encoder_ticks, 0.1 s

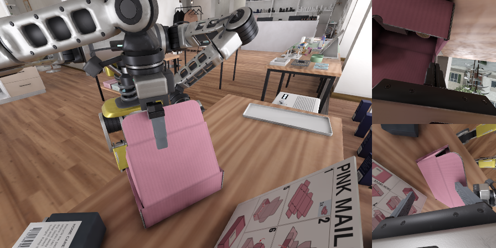R joints 95 17 -81 78 -84 100 -19, 484 -43 1038, -4 5 -100, -99 16 5, 100. L joints 102 19 -138 135 -163 91 137, 414 109 912, 85 1 -52, -1 100 0, 1. Torso joints 407. Base. Camera 787 -127 1231, -76 39 -52, 47 88 -3
3133,2242,1121,2930,1095,3183,1835,100,3209,2267,479,3588,190,3086,3610,1,407,0,0,2048

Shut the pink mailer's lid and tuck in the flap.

3136,2165,1113,2843,1102,3209,1726,100,3207,2266,478,3588,185,3091,3613,0,407,0,0,2048
